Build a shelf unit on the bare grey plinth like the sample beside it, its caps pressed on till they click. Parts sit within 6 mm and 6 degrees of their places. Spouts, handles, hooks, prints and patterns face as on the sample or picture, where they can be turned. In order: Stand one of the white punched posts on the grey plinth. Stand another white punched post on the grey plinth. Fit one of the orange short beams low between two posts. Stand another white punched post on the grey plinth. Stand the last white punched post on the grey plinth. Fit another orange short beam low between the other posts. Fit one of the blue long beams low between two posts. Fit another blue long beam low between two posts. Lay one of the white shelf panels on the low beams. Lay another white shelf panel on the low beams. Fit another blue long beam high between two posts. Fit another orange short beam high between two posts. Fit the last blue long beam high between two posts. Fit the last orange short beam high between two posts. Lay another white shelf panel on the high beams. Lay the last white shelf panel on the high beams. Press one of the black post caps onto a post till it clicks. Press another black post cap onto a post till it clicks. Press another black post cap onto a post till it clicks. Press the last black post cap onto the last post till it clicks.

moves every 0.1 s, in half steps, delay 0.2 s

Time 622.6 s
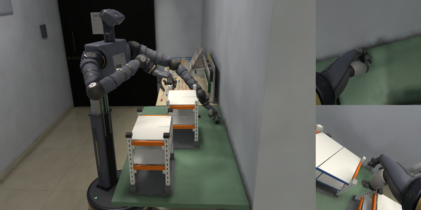C521 R507629646522598500597478494040t515519625i524574625m506574625r490540566l479539560e412617603 L586724728484593468403478486000t533422595i529390621m505460564r490462559l478463555e523627785

L487500522
L482498529
L484494529
L489486520
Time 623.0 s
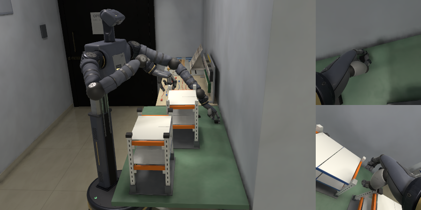C521 R507629646522598500597478494040t515519625i524574625m506574625r490540566l479539560e412617603 L583724733484593468403478486000t533422595i529391621m505460564r490462559l478463555e522626791

L497474507
L502462498
L503456495
L502456498e508470513
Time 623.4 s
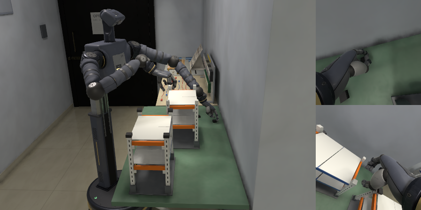C521 R507629646522598500597478494040t515519625i524574625m506574625r490540566l479539560e412617603 L583719735484593468403478486000t533422595i529391621m505460564r490462559l478463555e522622796

L502464500
L500474500
L498488500
L500494500
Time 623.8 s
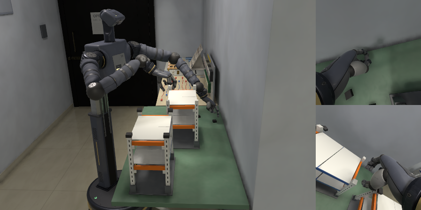C521 R507629646522598500597478494040t515519625i524574625m506574625r490540566l479539560e412617603 L583711734484593468403478486000t533422595i529391621m505460564r490462559l478463555e523617799

hold
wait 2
Lt500507508i499500501m500501504
Lt497528523i497501502m500502522r500500501
Lt490562531i496503502m500474552r500500502l500499501
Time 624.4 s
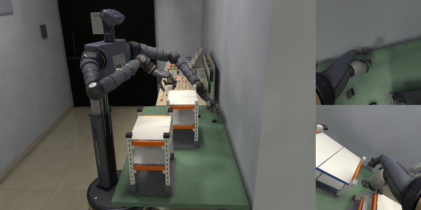C521 R507629646522598500597478494040t515519625i524574625m506574625r490540566l479539560e412617603 L583710734484593468403478486000t533426600i528390622m505461567r490462559l478463555e523617799

Lt484577520i496504502m501440554r500499505l501500501
Lt485561504m501442533r500499504l501499504
Lt491533496m501462507r500499503
Lm500482500
